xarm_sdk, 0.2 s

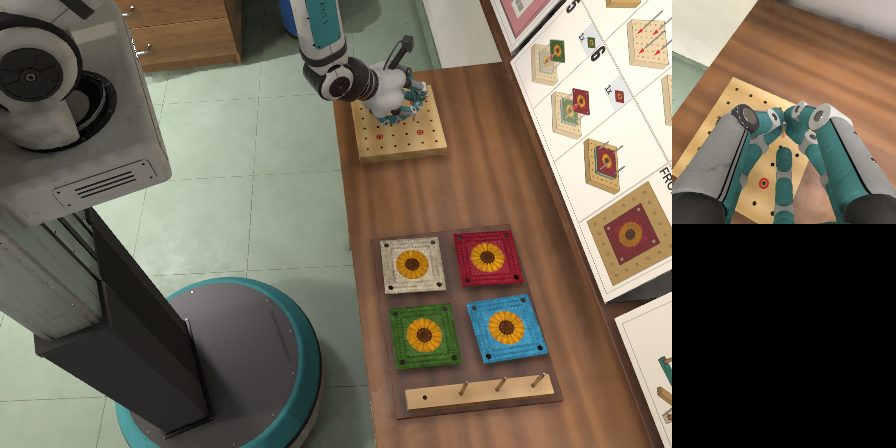R 638 97 934, 74 12 -66, -43 -67 -60, 24, tips 0 -13 147, 13 -5 147, 6 7 147, -23 31 147, -9 -4 147. Camera 242 -611 1755, 14 51 -85, 93 -37 -6
arm.set_servo_cartesian([638.3, 97.3, 933.5, -137.5, -26.5, -55.1])
arm.set_gripper_position(130)
arm.move_thumb(0.0, -12.7, 147.4)
arm.move_index(12.9, -4.6, 147.0)
arm.move_middle(5.7, 7.0, 147.2)
arm.move_ring(-22.6, 31.3, 146.8)
arm.move_little(-9.1, -3.6, 147.5)

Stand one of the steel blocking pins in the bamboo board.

arm.set_servo_cartesian([660.2, 145.8, 930.1, -137.5, -26.5, -52.6])
arm.set_gripper_position(50)
arm.move_thumb(0.0, -12.6, 147.1)
arm.move_index(11.9, -3.4, 146.4)
arm.move_middle(1.6, 1.6, 143.6)
arm.move_ring(-22.4, 31.5, 147.0)
arm.move_little(-1.6, -2.1, 143.5)
